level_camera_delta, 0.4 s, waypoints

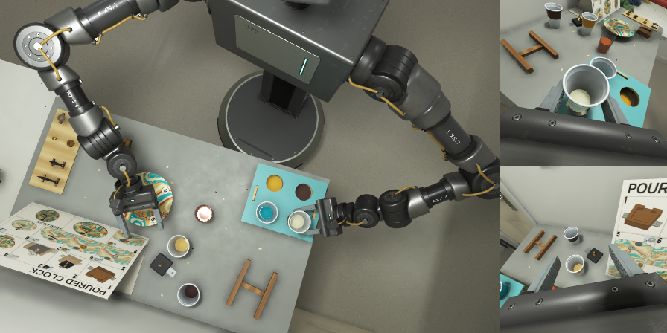R -283 1098 -28, 16 55 -82, -98 0 -19, 85. L 168 1215 -9, -83 54 -14, -17 0 99, 58. Base. Camera 1344, 1 99 13, 100 -1 0

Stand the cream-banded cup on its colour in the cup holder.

R500500500 L500546500500500500498 B500500500
